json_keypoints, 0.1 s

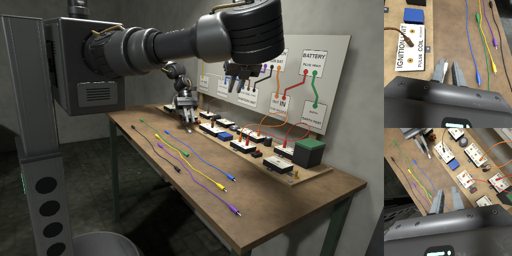R 465 -340 275, 26 46 -85, 87 -49 0, 20. L 512 -37 62, -22 -66 -72, -95 31 0, 20. Base. Camera -176 -923 415, 59 74 -33, 80 -60 6
{"right": {"points": [434.2, -394.8, 376.8, 447.9, -329.8, 274.9, 482.6, -349.5, 274.8]}, "left": {"points": [538.4, 42.4, 148.4, 493.3, -30.7, 62.2, 531.2, -43.1, 62.2]}, "base": [0.0, 0.0, 0.000]}

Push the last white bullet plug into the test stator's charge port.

{"right": {"points": [434.0, -395.3, 376.7, 447.7, -330.3, 274.8, 482.5, -350.0, 274.8]}, "left": {"points": [538.5, 42.2, 139.3, 493.5, -30.8, 53.1, 531.4, -43.3, 53.0]}}
